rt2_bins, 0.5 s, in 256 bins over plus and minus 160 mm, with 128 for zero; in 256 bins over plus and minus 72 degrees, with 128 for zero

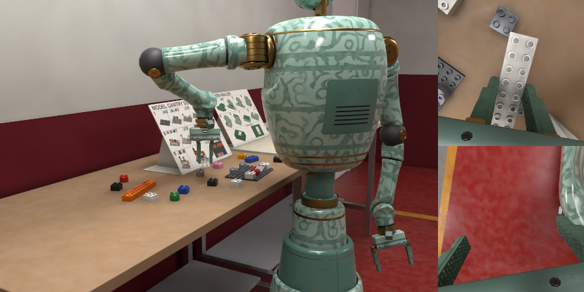R -33 -310 538, -26 -14 -96, 30 93 -21, 110. L 233 344 934, -12 4 -99, 29 96 0, 31. Base. Camera -1332 807 1301, 93 -31 -19, -31 -95 -1

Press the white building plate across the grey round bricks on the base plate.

0 128 128 128 128 128 128 0 155 54 127 128 128 94 213 128 128 128
